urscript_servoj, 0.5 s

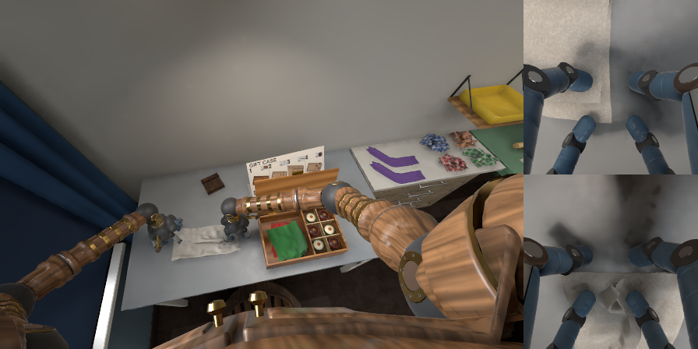R joints 23 42 -111 81 42 -70 -58, 481 42 24, 0 0 -100, -70 72 0, 60, tips 0 -40 179, 39 0 179, 0 40 179, -40 0 179. L joints 72 53 -123 86 48 -61 -9, 523 374 24, 0 1 -100, -70 72 0, 60, tips 0 40 179, 40 0 179, 0 -39 179, -39 0 179. Torso joints 643. Base. Camera 107 -11 1076, 55 -11 -83, -19 -98 0
servoj([0.4065, 0.7358, -1.9295, 1.4212, 0.7293, -1.2169, -1.0092]) # right
rq_move(176) # right
set_thumb([0.000, -0.040, 0.179]) # right
set_index([0.039, 0.000, 0.179]) # right
set_middle([0.000, 0.040, 0.179]) # right
set_ring([-0.040, 0.000, 0.179]) # right
servoj([1.2559, 0.9179, -2.1553, 1.5029, 0.8426, -1.0697, -0.1559]) # left
rq_move(177) # left
set_thumb([0.000, 0.040, 0.179]) # left
set_index([0.040, 0.000, 0.179]) # left
set_middle([0.000, -0.039, 0.179]) # left
set_ring([-0.039, 0.000, 0.179]) # left
set_torso([0.643])
set_base([0.000, 0.000, 0.0000])

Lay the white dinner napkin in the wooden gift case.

servoj([0.4147, 0.7398, -1.9309, 1.4177, 0.7338, -1.2130, -1.0202]) # right
set_index([0.040, 0.001, 0.179]) # right
set_ring([-0.040, 0.000, 0.178]) # right
servoj([1.2485, 0.9194, -2.1453, 1.4868, 0.8531, -1.0660, -0.1696]) # left
set_middle([0.000, -0.040, 0.179]) # left
set_base([0.000, 0.000, 0.0005])
